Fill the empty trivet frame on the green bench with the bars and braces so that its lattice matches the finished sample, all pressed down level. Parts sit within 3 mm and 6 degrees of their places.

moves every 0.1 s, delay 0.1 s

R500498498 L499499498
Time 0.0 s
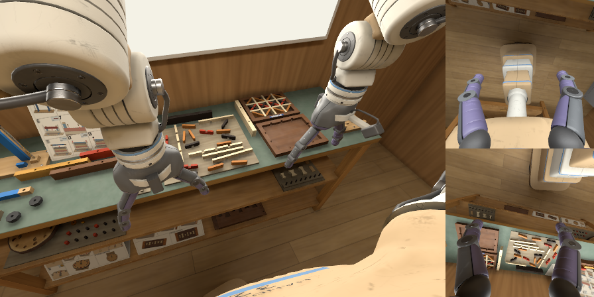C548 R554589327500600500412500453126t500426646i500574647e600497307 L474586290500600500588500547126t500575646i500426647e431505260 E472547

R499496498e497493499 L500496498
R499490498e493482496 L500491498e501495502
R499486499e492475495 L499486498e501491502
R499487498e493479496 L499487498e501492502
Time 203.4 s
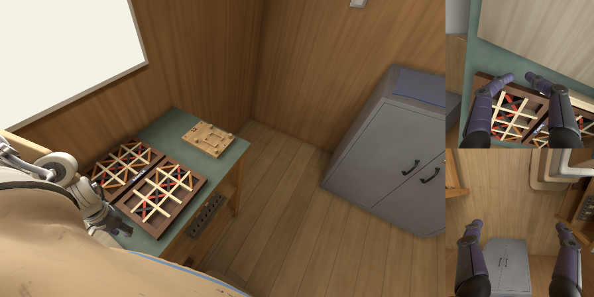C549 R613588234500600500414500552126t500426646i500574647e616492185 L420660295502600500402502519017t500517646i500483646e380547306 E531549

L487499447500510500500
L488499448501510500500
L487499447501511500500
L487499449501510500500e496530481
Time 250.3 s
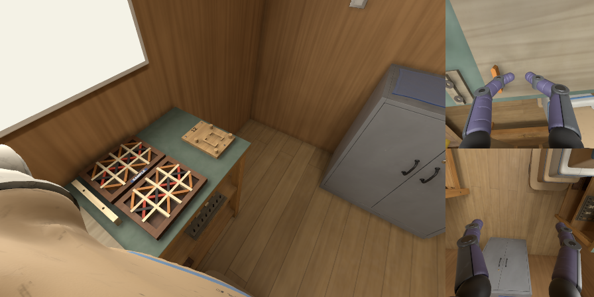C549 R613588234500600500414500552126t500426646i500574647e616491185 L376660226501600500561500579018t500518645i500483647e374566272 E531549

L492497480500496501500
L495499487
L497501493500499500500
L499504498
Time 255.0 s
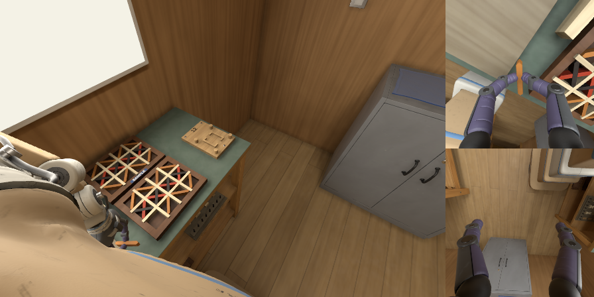C549 R613588234500600500414500552126t500426646i500574647e616492185 L430658298503600497494503600003t500510645i500490646e383555308 E531549

L526502536498490501500
L522503529499493501500e519520514
L517504522500495500500
L510503513500496500500
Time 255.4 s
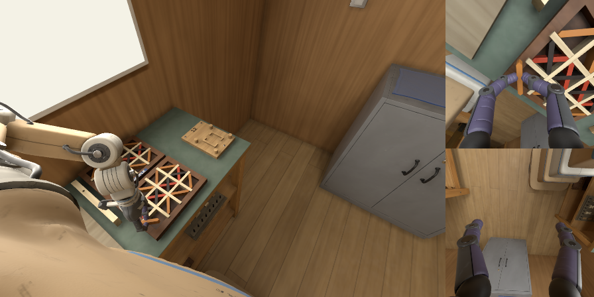C549 R613588234500600500414500552126t500426646i500574647e616491184 L440659311503600496482505598003t500510645i500490646e391563313 E531549

L505502507
L503501503
hold
hold
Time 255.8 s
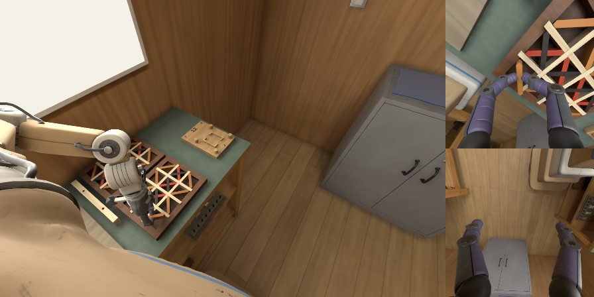C549 R613588234500600500414500552126t500426646i500574647e616492184 L442660314503600496480505598003t500510645i500490646e392565314 E531549

L499499498
hold
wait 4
L499499499
L499499498
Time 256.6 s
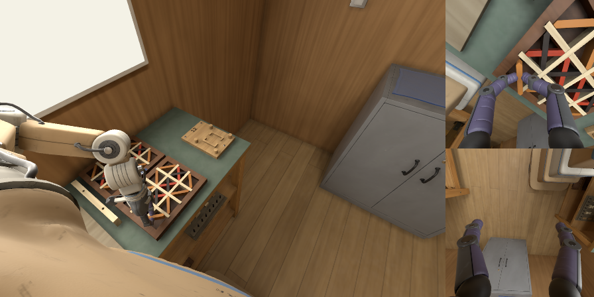C549 R613588234500600500414500552126t500426646i500574647e616492184 L442660313503600496480505598003t500510645i500490646e392565314 E531549

hold
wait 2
L500500500
L501501500501499500500t500473484i500540470
L501502499
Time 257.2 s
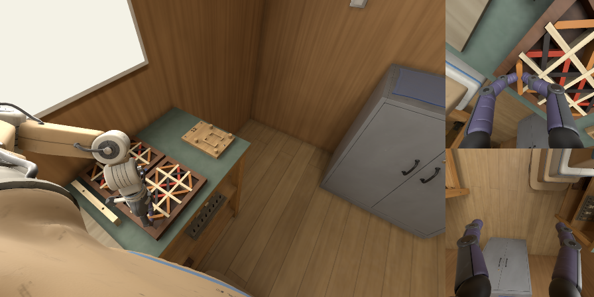C549 R613588234500600500414500552126t500426646i500574647e616492184 L442661313503600496480504598003t500510645i500491646e392565314 E531549

L500502499
L500502501
L499501503
L499502502
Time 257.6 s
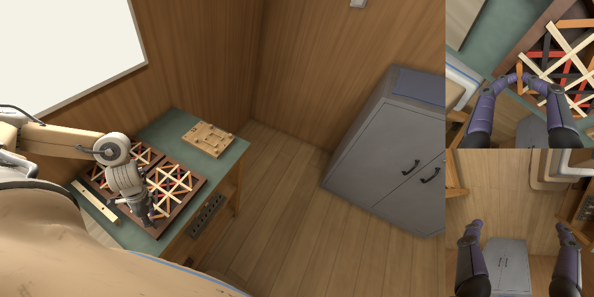C549 R613588234500600500414500552126t500426646i500574647e616492184 L442662314503600497480504598003t500510645i500491646e392566314 E531549

L500503500
L500504499
L499504498
L499505498
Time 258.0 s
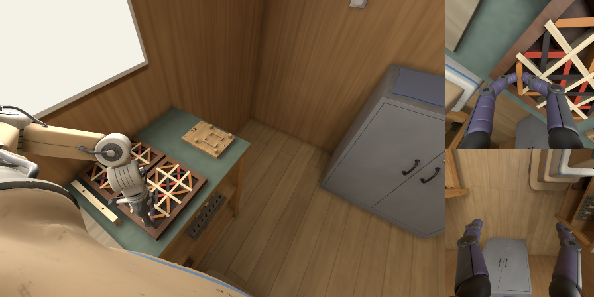C549 R613588234500600500414500552126t500426646i500574647e616492184 L442664314503600497480504598003t500510645i500491646e393567313 E531549

L500505498
L500503499
L500502499
hold
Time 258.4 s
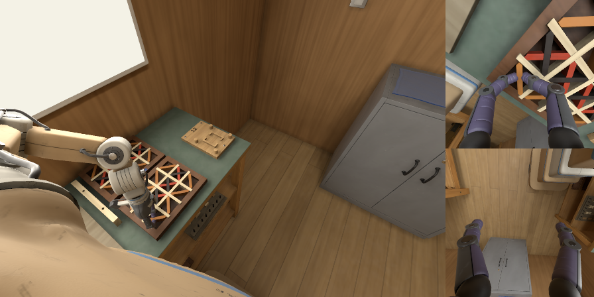C549 R613588234500600500414500552126t500426646i500574647e616492184 L442666314503600497480504598003t500510645i500491645e393568313 E531549

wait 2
Lt500486493i500523488
Lt500499500i500501500
Lt500502500i500498500
Lt500503500i500497500
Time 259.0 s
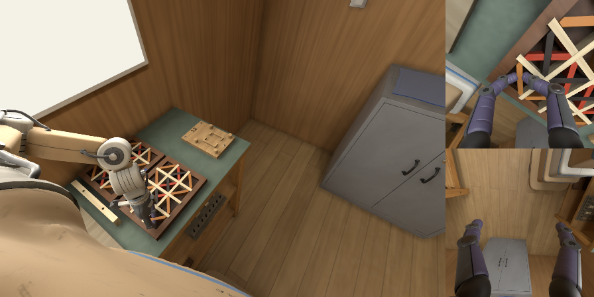C549 R613588234500600500414500552126t500426646i500574647e616492184 L442666314503600497480504598006t500512645i500489646e393568313 E531549

hold
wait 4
L499498499
L499497499
hold
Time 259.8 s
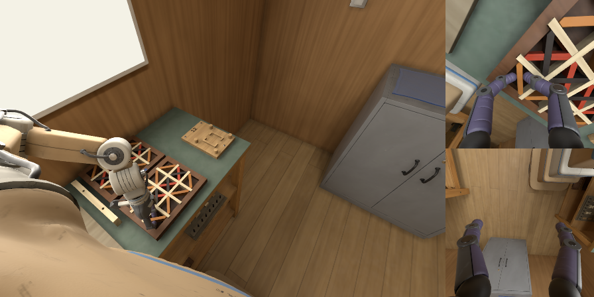C549 R613588234500600500414500552126t500426646i500574647e616492184 L442666314503600497480504598010t500514645i500487646e393568313 E531549

L500497500t500501500i500498500
L500495499t500502500i500497500
L499491499t500512501i500487501
L498488499t500513501i500487501
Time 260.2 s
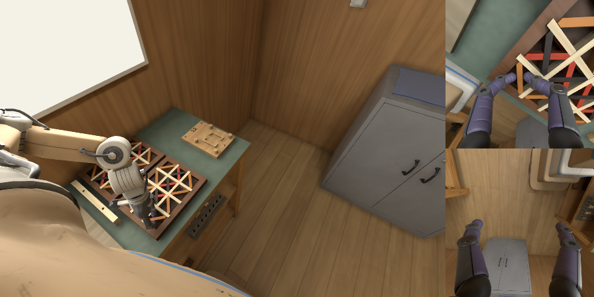C549 R613588234500600500414500552126t500426646i500574647e616492184 L442665314503600497480504598015t500516645i500485646e393567313 E531549

L493478497500500501500t500511500
L485464495t500508501i500495500
L475462491501500501500t500503500
L464474487t500501500
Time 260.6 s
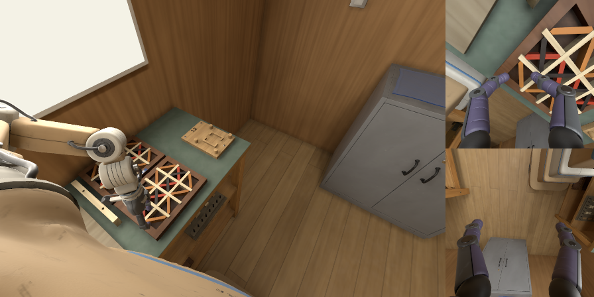C549 R613588234500600500414500552126t500426646i500574647e616492184 L437653312502600497480503598040t500529646i500473647e387556312 E531549

L458486484501500501500t500499500
L456492484
L460495486501500500500
L468497489502500500500
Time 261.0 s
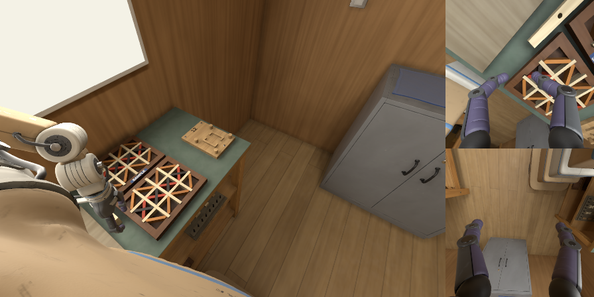C549 R613588234500600500414500552126t500426646i500574647e616492185 L420648306500600499479501598040t500529646i500472647e380536306 E531549

L477498492
L486498495
L493498497
hold
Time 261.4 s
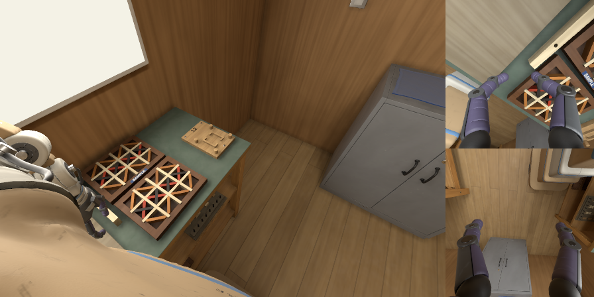C549 R613588234500600500414500552126t500426646i500574647e616492185 L411647304500600500479500598040t500528646i500472647e379530304 E531549

hold
hold
hold
hold
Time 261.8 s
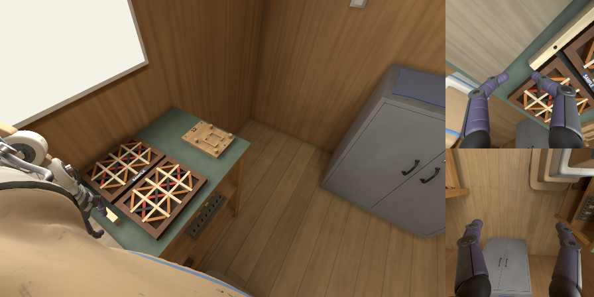C549 R613588234500600500414500552126t500426646i500574647e616492185 L411647304500600500479500598040t500528646i500472647e379530304 E531549

hold
hold
hold
hold
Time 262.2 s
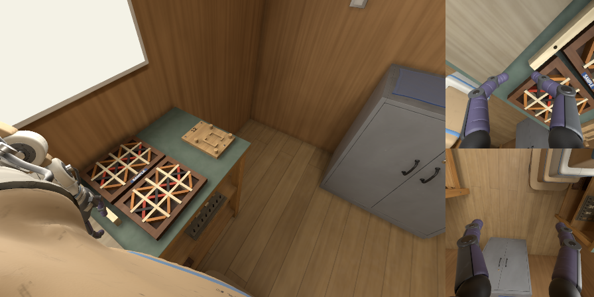C549 R613588234500600500414500552126t500426646i500574647e616492185 L411647304500600500479500598040t500528646i500472647e379530304 E531549

done
